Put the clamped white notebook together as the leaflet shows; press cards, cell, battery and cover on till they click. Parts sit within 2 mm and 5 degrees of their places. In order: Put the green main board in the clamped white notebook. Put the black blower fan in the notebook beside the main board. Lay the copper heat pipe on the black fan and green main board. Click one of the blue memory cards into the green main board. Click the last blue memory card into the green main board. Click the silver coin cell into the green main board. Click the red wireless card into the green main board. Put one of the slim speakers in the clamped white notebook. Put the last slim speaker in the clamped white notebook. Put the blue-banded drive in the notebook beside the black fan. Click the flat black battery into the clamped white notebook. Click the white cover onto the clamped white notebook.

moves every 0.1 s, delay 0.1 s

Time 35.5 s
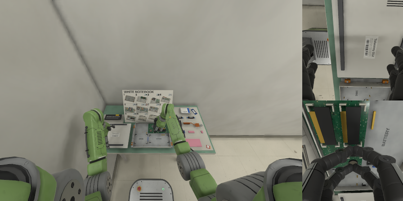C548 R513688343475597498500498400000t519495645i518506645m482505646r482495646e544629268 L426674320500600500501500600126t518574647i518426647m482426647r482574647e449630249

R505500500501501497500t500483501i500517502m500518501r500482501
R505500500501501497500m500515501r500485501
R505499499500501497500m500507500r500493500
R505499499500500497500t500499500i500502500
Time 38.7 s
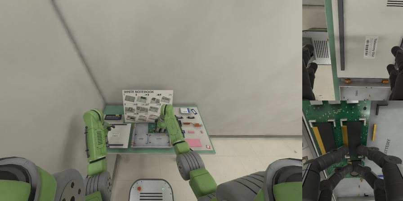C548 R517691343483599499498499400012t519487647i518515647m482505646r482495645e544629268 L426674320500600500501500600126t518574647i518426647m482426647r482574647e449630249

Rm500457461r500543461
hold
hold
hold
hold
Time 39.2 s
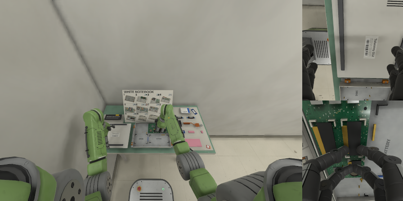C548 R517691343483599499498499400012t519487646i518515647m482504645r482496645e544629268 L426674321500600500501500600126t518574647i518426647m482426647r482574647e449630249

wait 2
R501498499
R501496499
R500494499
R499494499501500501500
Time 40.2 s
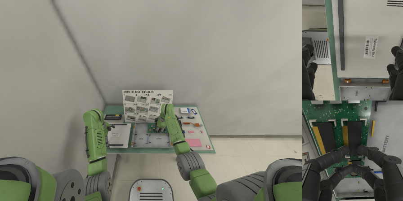C548 R515689343479598499498499400012t519487646i518515648m482504645r482496645e544629268 L426674320500600500501500600126t518574647i518426647m482426647r482574647e449630249

R497499498500500503500
R497498499500499503500
R497499499500499502500
R498499498500500502500
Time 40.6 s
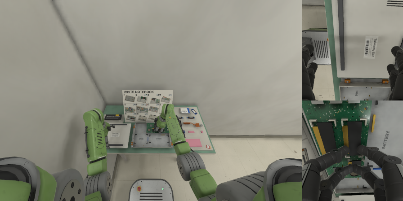C548 R514689343476597499499499400012t519487646i518515648m482504645r482496645e545629268 L426674320500600500501500600126t518574647i518426647m482426647r482574647e449630249

R498499498
hold
hold
hold
R500500499499499500500
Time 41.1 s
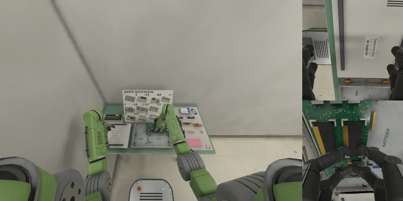C548 R513689343474597499498498400012t519487646i518516648m482504645r482496645e545629268 L426674320500600500501500600126t518574647i518426647m482426647r482574647e449630249

R500501499
R500502499
R500503500500499500500
R500503499
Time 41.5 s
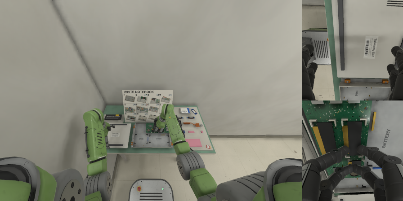C548 R513690343474597497500497400012t519487646i518516648m482504645r482496645e544629269 L426674320500600500501500600126t518574647i518426647m482426647r482574647e449630249

R501503499
R501504499
R500504499
R500504499
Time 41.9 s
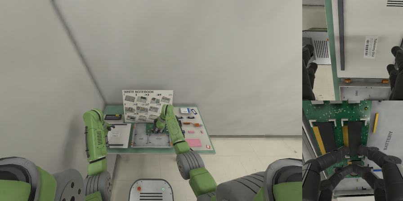C548 R513692343475597497500497400012t519487646i518516648m482504645r482496645e544630269 L426674320500600500501500600126t518574647i518426647m482426647r482574647e449630249

R500503499
hold
hold
Rt500532479i500453465m500462468r500538468
R501500499t500512493i500475486m500485489r500515489
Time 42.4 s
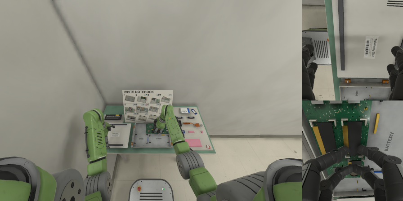C548 R513693343475597497500497400012t519487646i518515647m482504645r482496645e544630269 L426674321500600500501500600126t518574647i518426647m482426647r482574647e449630249

Rt500487500i500507498m500518501r500482501
R501498499t500478501i500520499m500531502r500469502
R500493499t500475501i500524500
R502490499t500486500i500518500
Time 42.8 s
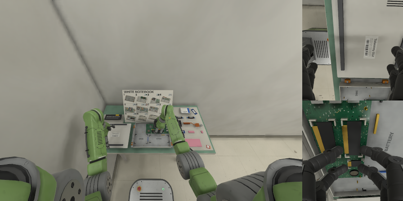C548 R513691343475597497500497400045t519468647i518530646m482528647r482472647e544630269 L426674320500600500501500600126t518574647i518426647m482426647r482574647e449630249

R508486500t500496500i500506500
R518484502
R532489505
R543496507
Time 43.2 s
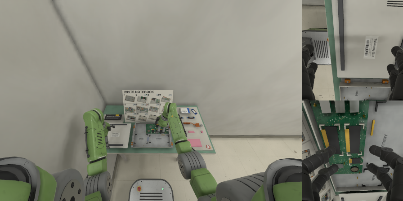C548 R521686344474597498500498400056t519464647i518536646m482535647r482465647e547628269 L426674321500600500501500600126t518574647i518426647m482426647r482574647e449630249

R549499508501500500500
R550500510
R550500512501500500500
R547499514
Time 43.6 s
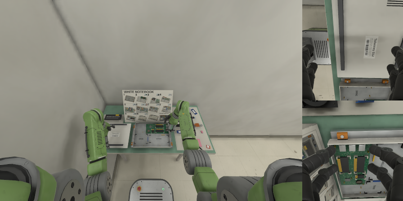C548 R542686349474596498500498400055t519464647i518536646m482535647r482465647e553626273 L426674321500600500501500600126t518574647i518426647m482426647r482574647e449630249

R540499518501500499500
R532499522
R522502521501500499500
R515504518
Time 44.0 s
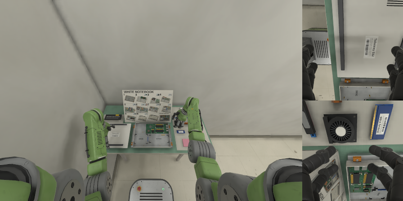C548 R556687357474597499500499400055t519464647i518536646m482535647r482465647e559623282 L426674320500600500501500600126t518574647i518426647m482426647r482574647e449630249

R507505511501500500500
R502505504
R501504500
hold
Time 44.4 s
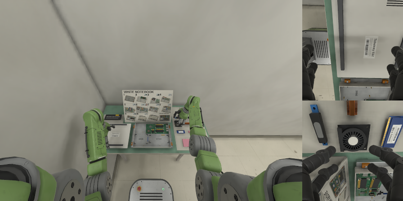C548 R558689361474596500501500400055t519464647i518536646m482535647r482465647e560622285 L426674320500600500501500600126t518574647i518426647m482426647r482574647e449630248

hold
R499500499
hold
hold
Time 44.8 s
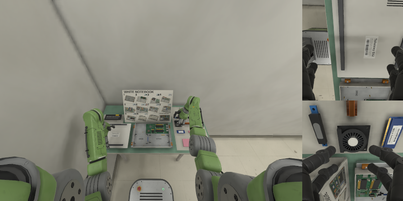C548 R558689361474597500500500400055t519464647i518536646m482535647r482465647e560622285 L426674320500600500501500600126t518574647i518426647m482426647r482574647e449630249

R500503499
R500507498500501500500
R500508499
R500506499
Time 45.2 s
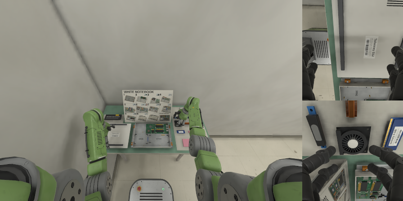C548 R558692361474596500500500400055t519464647i518536646m482535647r482465647e560623285 L426674320500600500501500600126t518574647i518426647m482426647r482574647e449630249

R500505499
R500503499
R500502499
R500500499
